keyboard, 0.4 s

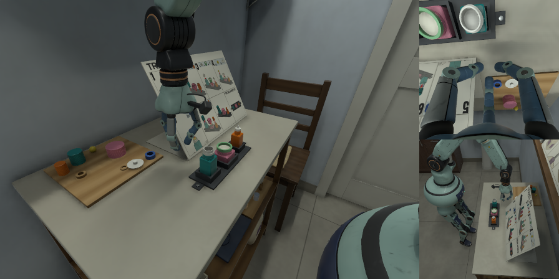R -76 254 423, 0 100 1, -93 0 -36, 24, tips 0 -20 147, 17 10 147, -17 10 147. Base. Camera 1144, 1 50 86, 100 -1 0

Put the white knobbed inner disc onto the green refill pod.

> a55 f11 w1 e4 x1
